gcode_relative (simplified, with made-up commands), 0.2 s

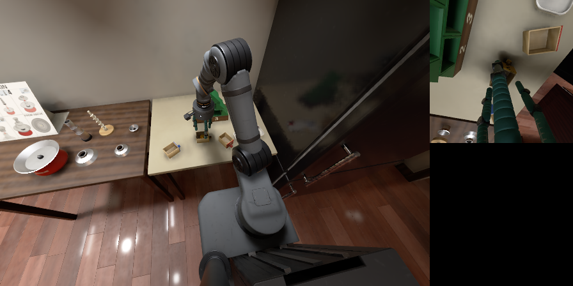R 532 122 872, 1 6 -100, -42 -90 -6, 74. Camera 9 156 1542, 54 -10 -84, -18 -98 0

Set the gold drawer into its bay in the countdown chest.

G91 G1 X-2.2 Y-6.5 Z-0.3 A0.8 B-1.4 C14.9 S74.2
